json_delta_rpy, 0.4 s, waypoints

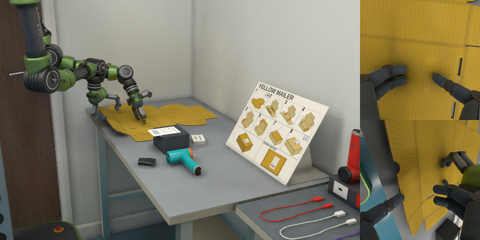R 426 29 859, 56 -4 -83, 83 -5 56, 51, tips 0 -37 130, 12 31 131, -12 31 130. L 572 23 806, 27 3 -96, -5 -100 -5, 45, tips 0 31 129, 12 -31 131, -12 -30 131. Base. Camera -80 -1746 1429, 41 86 -31, 90 -43 0

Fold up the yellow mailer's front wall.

{"right": {"position": {"x": 2.8, "y": 7.9, "z": 18.4}, "rotation": {"roll": -0.1, "pitch": -1.6, "yaw": 0.0}, "grip": 0.30, "thumb": {"thumb_x": 0.0, "thumb_y": 11.6, "thumb_z": -2.6}, "index": {"index_x": 0.0, "index_y": -0.4, "index_z": -0.8}, "middle": {"middle_x": 0.0, "middle_y": -0.2, "middle_z": 0.3}}, "left": {"position": {"x": -4.0, "y": 1.7, "z": -11.1}, "rotation": {"roll": 1.1, "pitch": 0.6, "yaw": -0.2}, "grip": 0.42, "thumb": {"thumb_x": 0.0, "thumb_y": 7.0, "thumb_z": 4.0}, "index": {"index_x": 0.0, "index_y": 0.5, "index_z": -0.1}, "middle": {"middle_x": 0.0, "middle_y": -1.0, "middle_z": 1.1}}, "base": {"forward": 0.3, "left": 0.0, "turn_left": 0.0}}
